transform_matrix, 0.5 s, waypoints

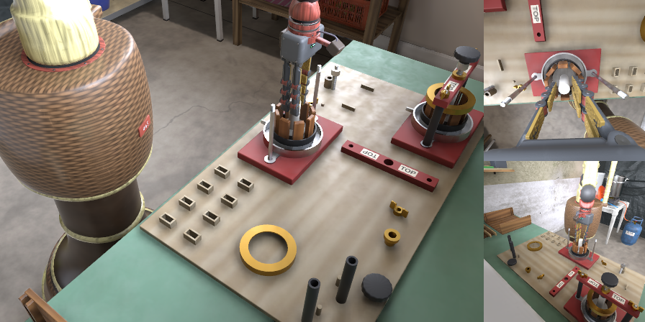R 558 81 909, 0 0 -100, -39 -92 0, 35. Camera 663 -780 1530, -19 70 -69, 96 26 0
matrix: 0.922 -0.387 -0.001 0.558 -0.387 -0.922 -0.004 0.081 0.001 0.004 -1.000 0.909; gripper: 0.035

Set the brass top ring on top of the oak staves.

matrix: 0.926 -0.377 -0.003 0.553 -0.377 -0.926 -0.002 0.059 -0.002 0.003 -1.000 0.969; gripper: 0.075
